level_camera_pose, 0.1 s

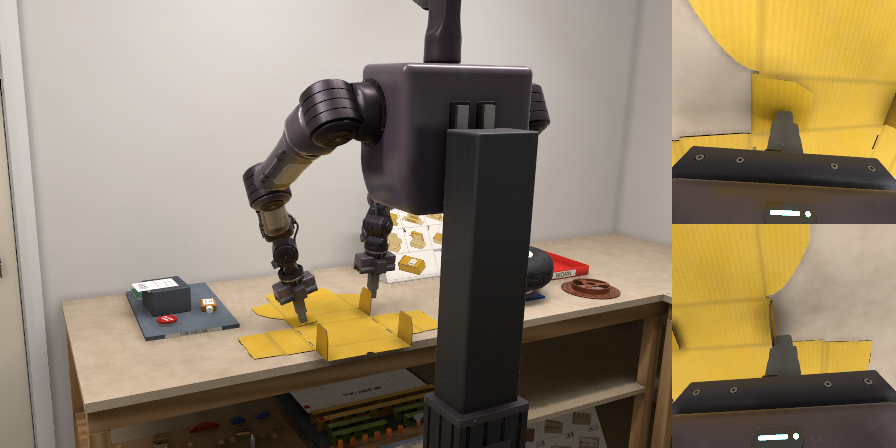R 112 601 1793, -5 100 7, 91 2 42, 0. L -83 644 1705, 22 96 19, 87 -28 40, 0. Base. Camera 664, 0 22 98, 100 -1 0
R528650698495600507591502542000 L479661676522596519587472540000 B500500500

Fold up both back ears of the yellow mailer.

R519655694486599503590511542000 L479663676521596519587472540000
